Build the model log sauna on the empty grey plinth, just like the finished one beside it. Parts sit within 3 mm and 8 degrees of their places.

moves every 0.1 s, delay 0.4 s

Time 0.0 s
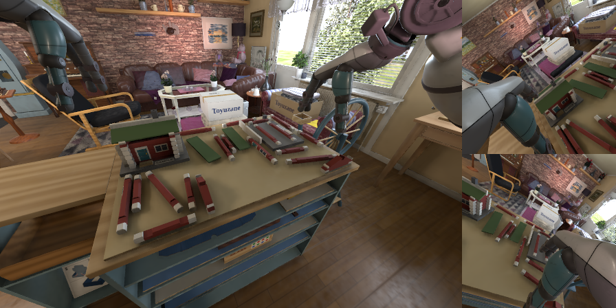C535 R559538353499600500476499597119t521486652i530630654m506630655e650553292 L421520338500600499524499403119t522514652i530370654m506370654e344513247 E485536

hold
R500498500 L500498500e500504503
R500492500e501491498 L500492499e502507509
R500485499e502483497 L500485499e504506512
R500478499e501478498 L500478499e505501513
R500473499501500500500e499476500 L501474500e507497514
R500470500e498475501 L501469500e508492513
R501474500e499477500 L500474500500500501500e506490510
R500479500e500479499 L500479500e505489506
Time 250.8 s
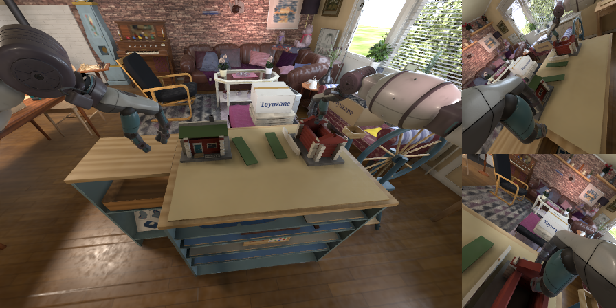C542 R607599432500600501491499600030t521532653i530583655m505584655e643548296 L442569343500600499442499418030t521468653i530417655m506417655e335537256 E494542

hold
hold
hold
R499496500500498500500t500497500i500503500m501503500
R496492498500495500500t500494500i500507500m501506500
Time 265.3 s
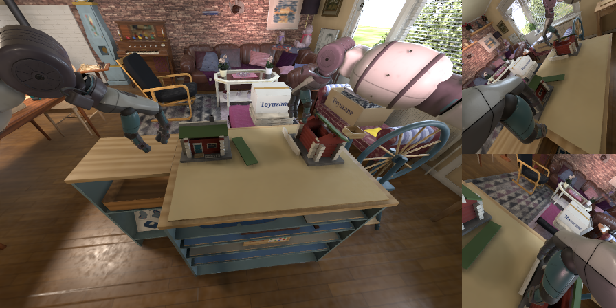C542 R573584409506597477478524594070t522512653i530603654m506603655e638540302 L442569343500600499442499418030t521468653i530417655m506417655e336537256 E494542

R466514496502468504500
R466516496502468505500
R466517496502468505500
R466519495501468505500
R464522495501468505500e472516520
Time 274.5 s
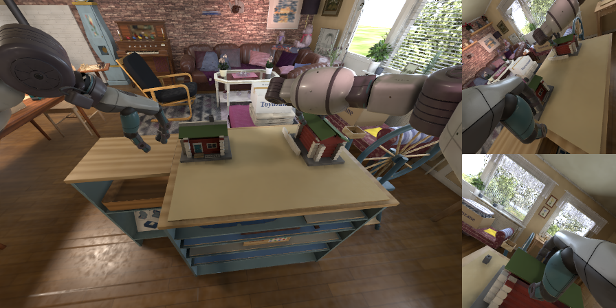C542 R596592419547588503588453507054t522520653i530594654m505595654e610530324 L442568343500600499442499418030t521468653i530417655m506417655e335537257 E494542

R503504500e497493501
R502504501e497494501
R503506500e500499500
R503505501
R503505500
R503505500
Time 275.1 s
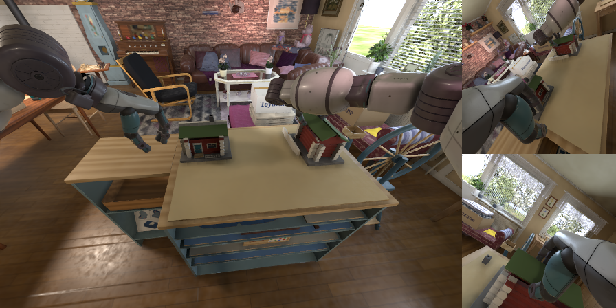C542 R597593420548588503588452507054t522520653i530594654m505595654e609529324 L442569343500600500442500418030t521468653i530417655m506417655e335537256 E494542

R502504500
R501504500
hold
R499500500
hold
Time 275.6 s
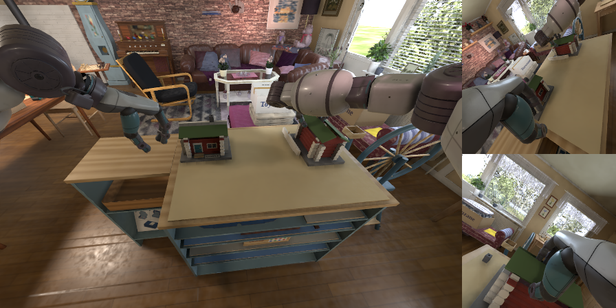C542 R598596420547588503588452507054t522520653i530594654m505595654e609529324 L442569343500600499442499418030t521468653i530417655m506417655e335537256 E494542

hold
Rt501517498i499489499m501493499
Rt500508499i500495499m501497499
Rt500500499i501500500m499500500
Rt500499500i500501500m499501500
hold
Rt500500501i500501500m500501500
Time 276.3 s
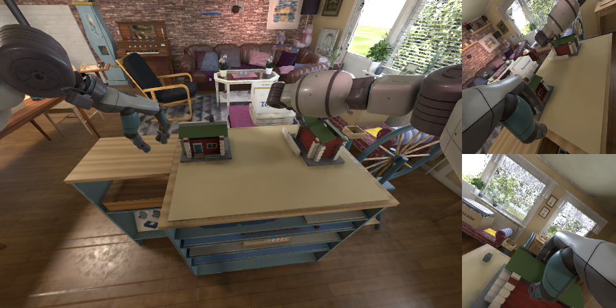C542 R598597420547588503588452507054t522520653i530594654m506595655e609530324 L442569343500600499442499418030t521468653i530417655m506417655e335537256 E494542

Rt500499500i500502500m500502500
Rt500497500i500504500m500504500
Ri500503500
Rt500499500
Rm501501500
R499499500m501500500
R498496500
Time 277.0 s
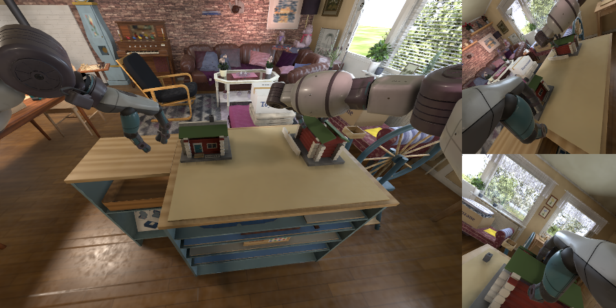C542 R598596420547588503588452507063t522516653i530599654m505599655e609530324 L442569343500600499442499418030t521468653i530417655m506417655e336537256 E494542

R496493500
R495490499
R494488499
R494487500
R495491500
hold
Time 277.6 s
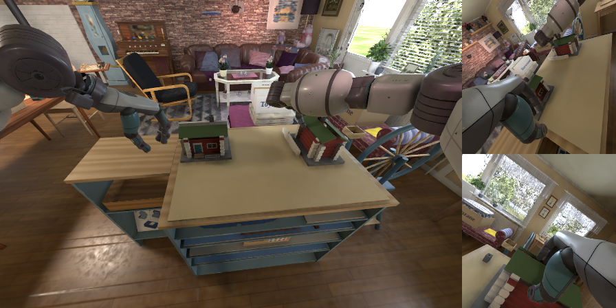C542 R598595420547588503588452507064t521515653i530600654m506600655e609529324 L442569343500600499442499418030t521468653i530417655m506417655e335537256 E494542

hold
R500500500
Rt500501500
R500497501500498500500t500504500i500496500m500496500e501494499
R500494502499495501500t500507500i500493500m500492500
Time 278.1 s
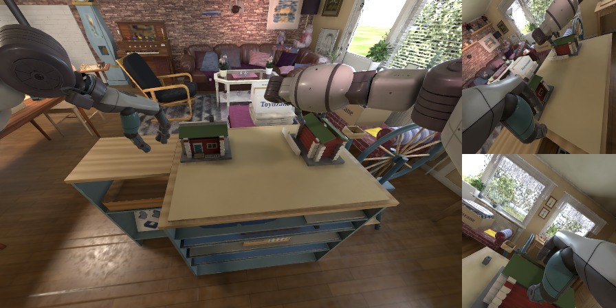C542 R595590419547588503588452507064t521515653i530600654m506600655e609527325 L442569343500600499442499418030t521468653i530417655m506417655e336537256 E494542

R499491505497490503500t500510500i500490500m500490500
R497490508496484505500t500511500i500489500m500489500
R496491512494478506500t500510500i500494500m500495500
R494493515491473507500t500503500i500496500m500495500e523487483
R494495517490470507500t500503500i500497500m500496500e524488482
R493498518489468507500i500499500m500499500e523492483
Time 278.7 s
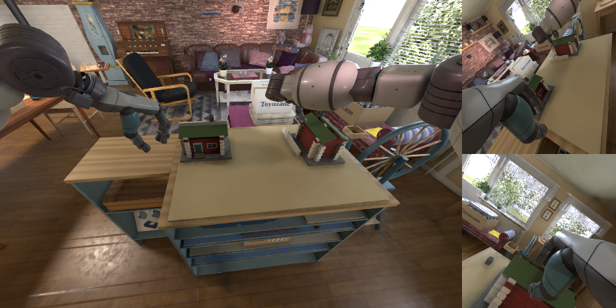C542 R595588420546589505588454514050t522522653i530593654m506593655e610524323 L442568343500600499442499418030t521468653i530417655m506417655e336537256 E494542

R492503518488467505500t500508498i500495499m500498499e520500486
R492501519488467504500t500502500i500499500m500499500e516498488
R492504519488468502500t500503500i500498500m500498500e510498492
R492508518488468501500t500498501i500501501m500500501
R491510519488468500500
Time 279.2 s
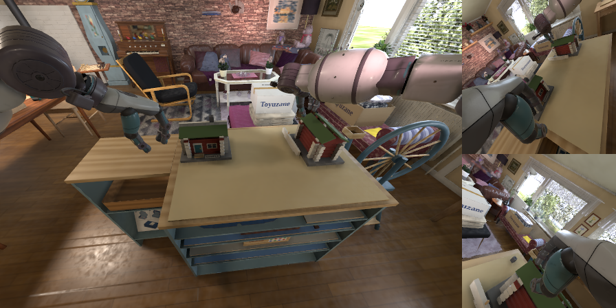C542 R592586429533594508575469559033t522531653i530584654m506584655e620519316 L442569343500600499442499418030t521468653i530417655m506417655e336538257 E494542

R491513519488468498500i500501500
R490518519488468496500e491508508
R490522519489468495500m500500499e487509511
R490529518490468494500e485512512
R490539517491469493500
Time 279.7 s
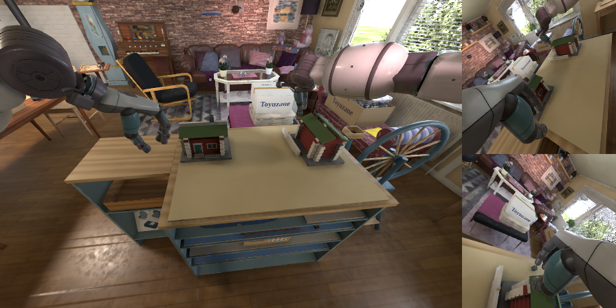C542 R587589439528596502525491596029t522533653i530583655m506583655e623521314 L442569343500600499442500418030t521468653i530417655m506417655e335537257 E494542

R492544514494475493500
R494543510496483496500
R498535504498491498500
R499524501e496509502
R500513500
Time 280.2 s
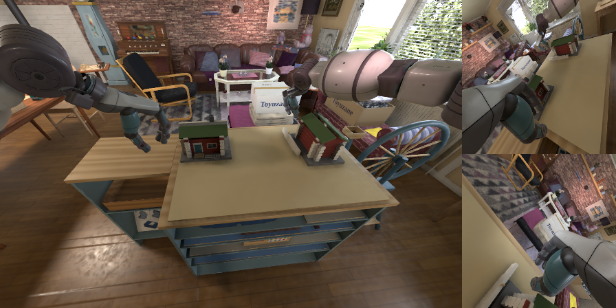C542 R583601447537593501476509597030t522533653i530583655m506583654e617526320 L442568343500600499442499418030t521468653i530417655m506417655e336537257 E494542

R500505500501500500500
hold
hold
hold
R500504500
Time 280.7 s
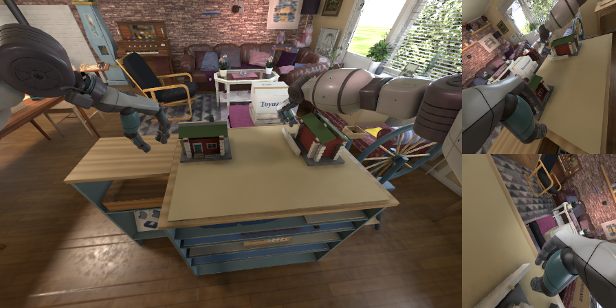C542 R581616450541591503461514591030t522533653i530583655m506583654e612533323 L442568343500600499442499418030t521468653i530417655m506417655e335537256 E494542

R500509500
R500514500
R500515500
R500515500
R500513500
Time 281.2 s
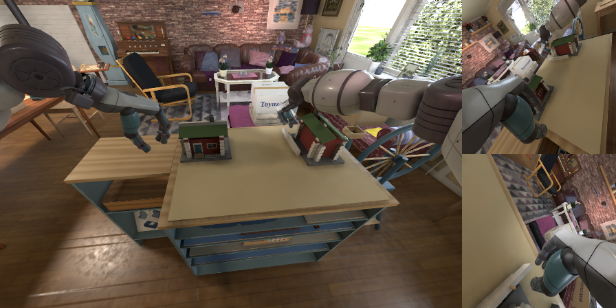C542 R581618450541591504461514591030t522533653i530583655m506583654e613534323 L442568343500600499442499418030t521468653i530417655m506417655e335537256 E494542

R500508500
R500504499
R500502498
R500501496
R500500495
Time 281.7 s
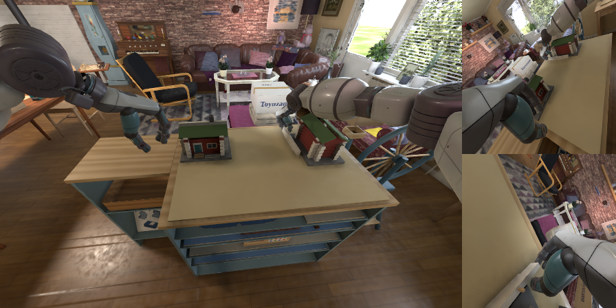C542 R581625450541591504461514591030t522533653i530583655m506583654e612538323 L442568343500600499442499418030t521468653i530417655m506417655e335537256 E494542

R501500495
R501500493
R501500491t501497500
R501500489t501494501e508494495
R501500488t502492501
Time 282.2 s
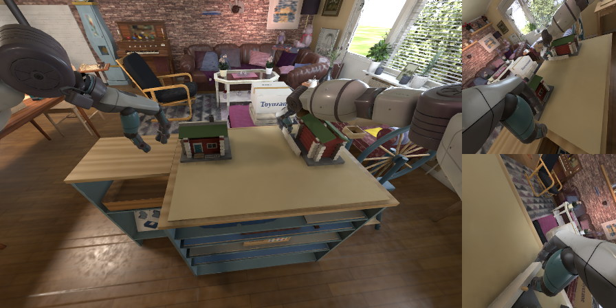C542 R581625448541591504461514591027t521535653i530583655m506583654e613538322 L442568343500600499442499418030t521468653i530417655m506417655e335537256 E494542

R502500488
R502501488t501499500
R502500487t500502500
R501500485
R502500483
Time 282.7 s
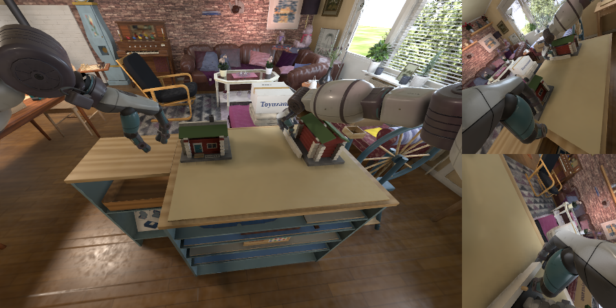C542 R582625443541591504461514591032t522531653i530584655m506583654e618536320 L442569343500600499442500418030t521468653i530417655m506417655e336537256 E494542

R502500483
R503500482e513494490
R502500482
R502502480m501494499
R502503478m501488497
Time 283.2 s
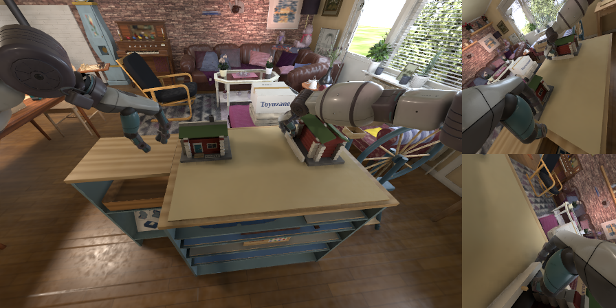C542 R583625436541591504461514591030t521533653i530584655m506583654e623535316 L442569343500600499442500418030t521468653i530417655m506417655e336537256 E494542

R502503477m502484496
R502504475m503475495
R502504474m505465492
R503504473m506459490
R504504473m506455488e511496489
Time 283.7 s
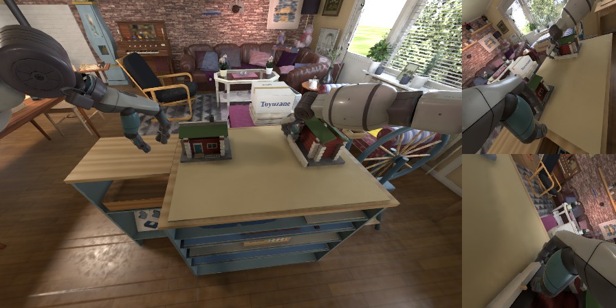C542 R584624428541591506460512591042t521533653i530584655m502606659e629533310 L442569343500600499442499418030t521468653i530417655m506417655e336537256 E494542

R506504473m505452486
R506505474m503451484
R508504475m501456483
R507502483m500461483
Rm500468484
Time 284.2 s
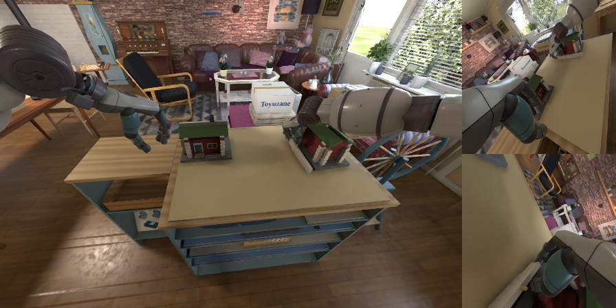C542 R583624419540591507459511591041t521533653i530584655m505606659e636533304 L442569343500600499442499418030t521468653i530417655m506417655e336538256 E494542

R504498498m500488493
R500500502m500514508
R498497504m499520511
R497490502499500500500m499517509
R493482499499497501500m500513505
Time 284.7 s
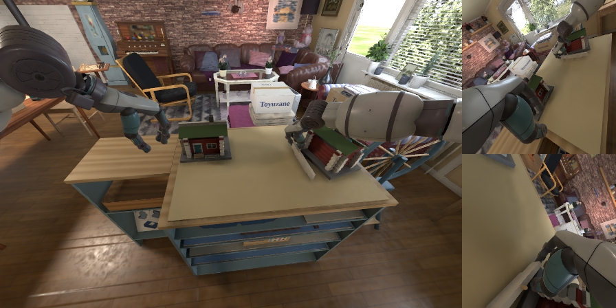C542 R585625412541591505460513591017t521533653i530584655m507557641e640533301 L442569343500600500442500418030t521468653i530417655m506417655e335537257 E494542

R486477494500493502500
R474476485499485505500m500504501e508489490
R467479477498478508500
R468484471496473509500
R476490467495471509500
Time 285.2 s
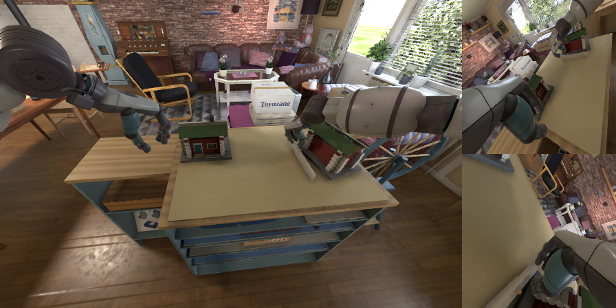C542 R582619412539592506456513589029t521533653i530584655m506582654e640531300 L442569343500600499442499418030t521468653i530417655m506417655e335537256 E494542

R486493466494470510500
R497495467493469510500
R509498467492469509500
R518500468491470508500
R528503469490471507500e510511486
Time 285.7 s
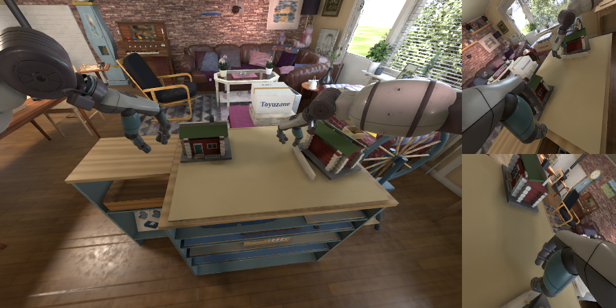C542 R568612398522597514420509559030t521533653i530584655m506583654e647530291 L442569343500600499442500418030t521468653i530417655m506417655e336538256 E494542

R534506470490472506500e507508490
R535509475491476504500
R530509482493482502500
R520511489495489501500
R512511494496494500500
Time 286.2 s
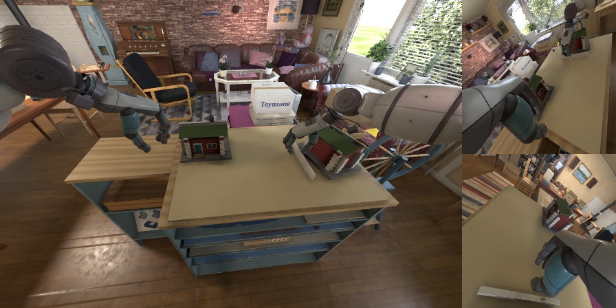C542 R575611382505600508401503515030t521533653i530584655m506583654e653535283 L442568343500600499442500418030t521468653i530417655m506417655e335537256 E494542

R505507498
hold
hold
hold
R501499499t500504500i500497500m500497500
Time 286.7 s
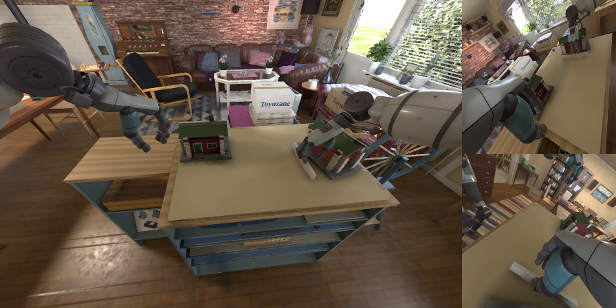C542 R586616375500600500400500491030t521533653i530584655m506583654e654538281 L442568342500600499442499418030t521468653i530417655m506417655e335537256 E494542

R501498499500501500500t500503500i500499500m500499500
R501500499t500508498i500495499m500498499
R500502498500501500500t500501500i500498500m500498500
R500503499t500503500i500498500m500499500
Rt501507499i500496499m500498500
Rt500499500i500501500m500500501
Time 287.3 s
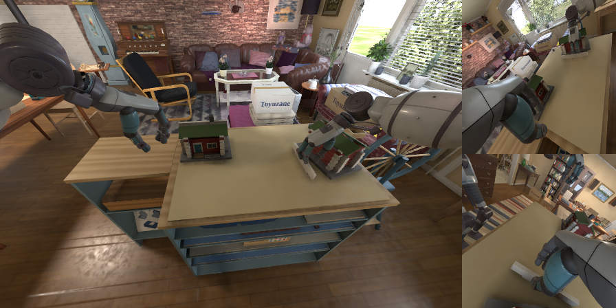C542 R586615374500600500400500491025t522536653i530582654m506582654e654538281 L442568342500600499442499418030t521468653i530417655m506417655e336537256 E494542

Ri500501501
Rt499495501
R500503500m500499499
R500506500
R500509500
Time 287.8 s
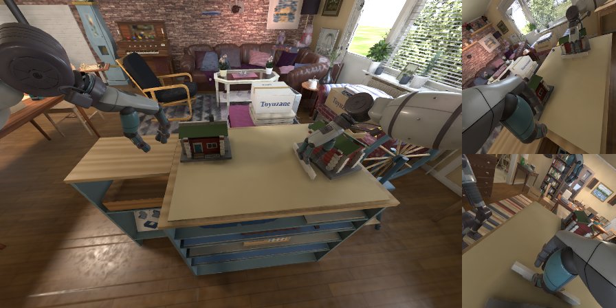C542 R586616374501600500400501492016t522542652i530578654m506580654e654538281 L442568342500600499442499418030t521468653i530417655m506417655e336537256 E494542

R500511500
R500511500
R500509500
R500506500
R500504500
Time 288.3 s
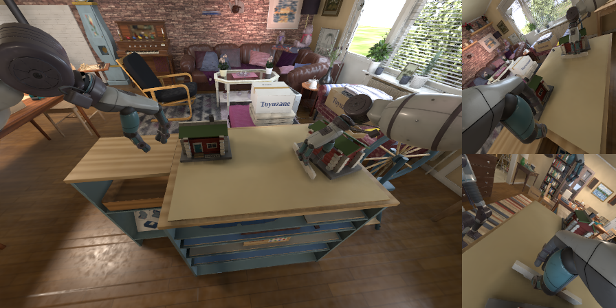C542 R586618374501600500400500492022t521537653i530579655m506579654e654539281 L442568342500600499442499418030t521468653i530417655m506417655e336537256 E494542

Re499497501
hold
hold
R500502499
hold
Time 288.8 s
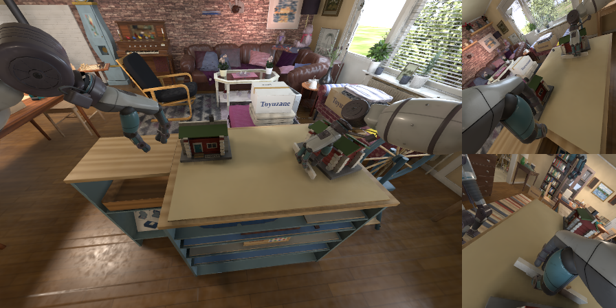C542 R586622374501600500400500492022t521536653i530579655m506579654e654540282 L442568342500600499442499418030t521468653i530417655m506417655e336537256 E494542

hold
R499500500t500504500i500495499m500497500
Rt500505500i500494500m500496501
Rt500505500i500494500m500496501
R499500500t500504500i500495500m500495500
Rt500504500i500494500m500494500
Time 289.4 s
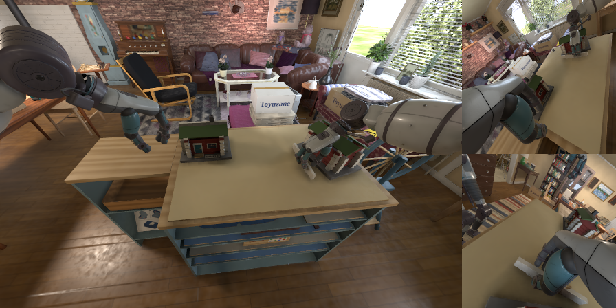C542 R586623374501600500400500492022t521537653i530579655m506579654e654540282 L442569343500600499442499418030t521468653i530417655m506417655e335537256 E494542

Rt500499500i500499500m500494500
Rt500502499i500498499m500499499
R500500500t501509497i500495497m500499498
R500495500t502516495i500491497m500497498
R500489500t502519494i499488496m500495498
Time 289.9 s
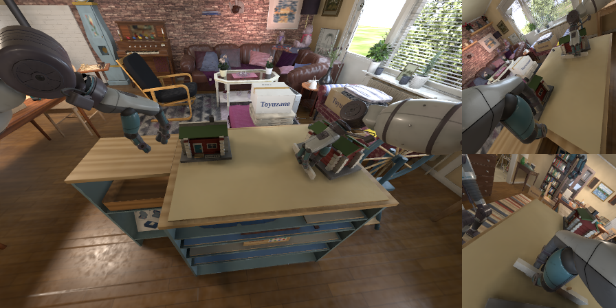C542 R585623374501600500400500492009t521542654i530572655m506572655e653540283 L442569343500600499442499418030t521468653i530417655m506417655e335537256 E494542

R500478500
R501469500t502517495m501494497
R502457502e503487495
R503451503e502484496
R505447507e500484499
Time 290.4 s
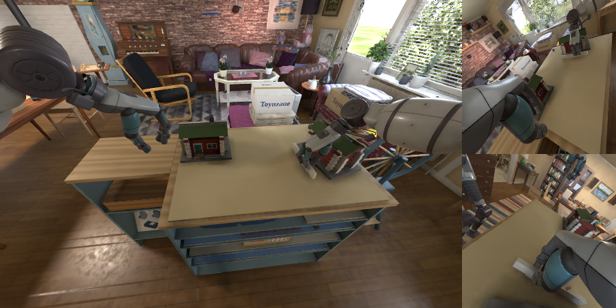C542 R585621374501600500400500492007t521544653i530571655m506572655e654540282 L442569343500600499442499418030t521468653i530417655m506417655e335537256 E494542

R509447510500500500500e499485500
R513450514
R517452519
R523460525
R528469531
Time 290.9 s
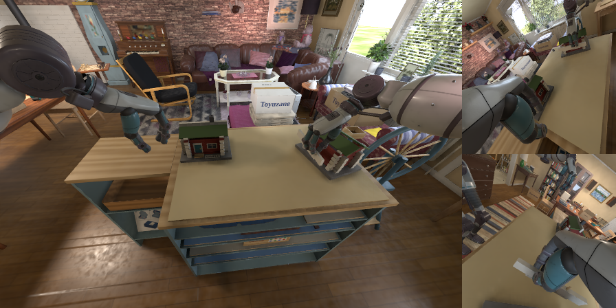C542 R587600376500600500400500492007t521544653i529571655m506571654e655534280 L442569343500600500442500418030t521468653i530417655m506417655e335537256 E494542

R532484536e482490525
R533497537500499499500
R529509532
R522517524
R513518514
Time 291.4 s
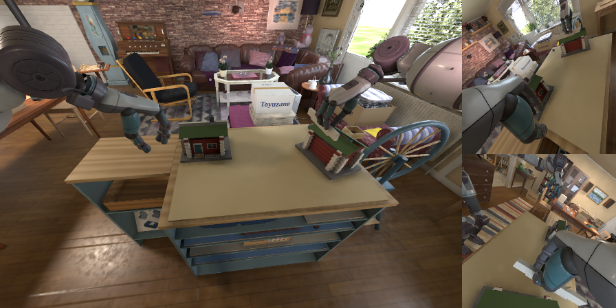C542 R599576388500600500400500492007t521544653i529571655m506571654e649527289 L442569343500600499442499418030t521468653i530417655m506417655e336538257 E494542

R506515506
R502508502
hold
hold
hold
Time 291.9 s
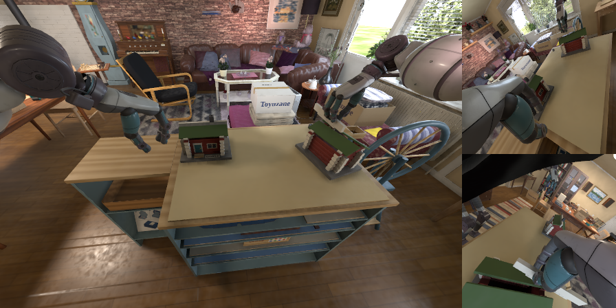C542 R610581400500600499400500491007t521544653i529571655m506571654e642529297 L442569343500600499442499418030t521468653i530417655m506417655e335537256 E494542

R501497499
R503493496500498500500
R507490489501495500500
R511491481501493500500e510494489
R517494473501490500500
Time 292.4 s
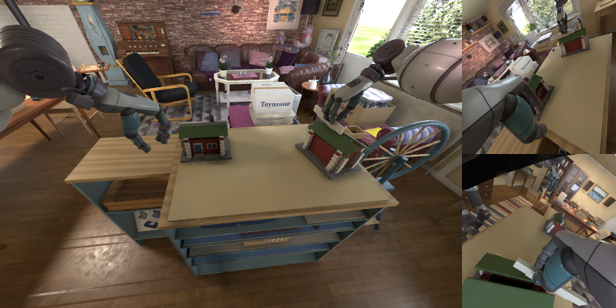C542 R610583400500600500400500491007t521544653i529571655m506571654e642529297 L442569343500600499442499418030t521468653i530417655m506417655e336537256 E494542

R520498469501487500500
R519504471501488500500
R515509477500490500500
R509511486499494500500
R504509494499497500500
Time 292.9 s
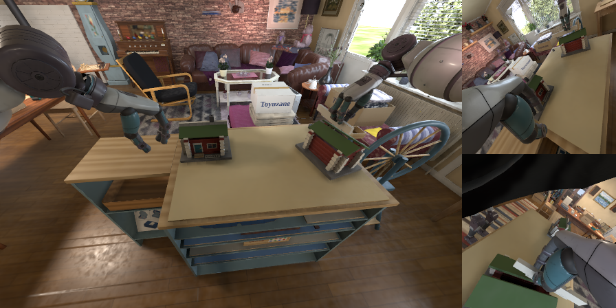C542 R615579393501600501402501482007t521544653i529571655m506571654e646527292 L442569343500600499442499418030t521468653i530417655m506417655e336537256 E494542

R501505498
hold
hold
hold
R500502500
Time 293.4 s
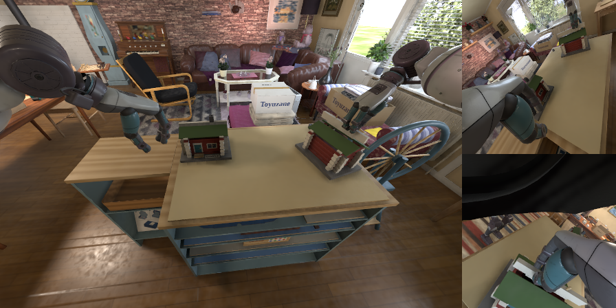C542 R621583383500600502405501467007t521544653i529571655m506571654e651530286 L442569343500600499442499418030t521468653i530417655m506417655e335537256 E494542

R500504501
R500506501
R500507500499500501500
R500508500
R500508500
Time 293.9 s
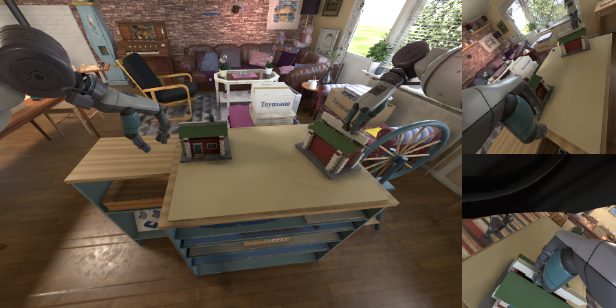C542 R621583383500600502406501467007t521544653i529571655m506571654e651530286 L442569343500600499442499418030t521468653i530417655m506417655e335537256 E494542

R500507500e500498500
R501506500
R500505500501500500500
R500506500
R500506500
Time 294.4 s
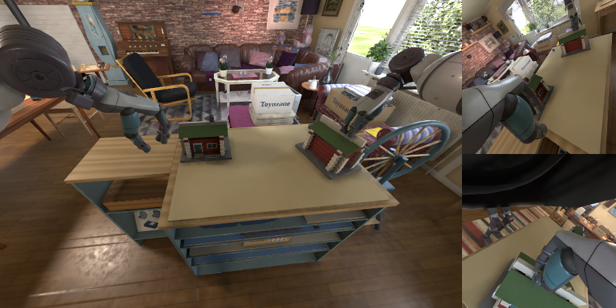C542 R621587383500600501406500467007t521544653i529571655m506571654e651532286 L442569343500600499442499418030t521468653i530417655m506417655e335537256 E494542

R500504500
R500502500
hold
hold
R500500500t501508498i500494498m500497499
